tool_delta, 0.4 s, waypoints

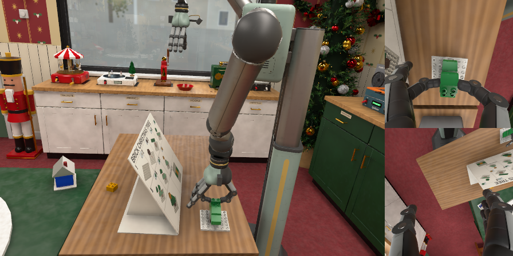R -49 95 1253, 0 100 0, -24 0 -97, 126, tips 0 -75 145, 23 74 147, 0 74 147, -23 74 147. L 110 556 746, 1 100 1, 100 -1 1, 26, tips 0 23 128, 23 -77 145, 0 -20 130, -23 -88 140. Base. Camera 621, 2 36 93, 100 -6 0

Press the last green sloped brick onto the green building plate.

R500500500 L498501501500500500485t500485492i500500500m500525485r500500500 B500500500
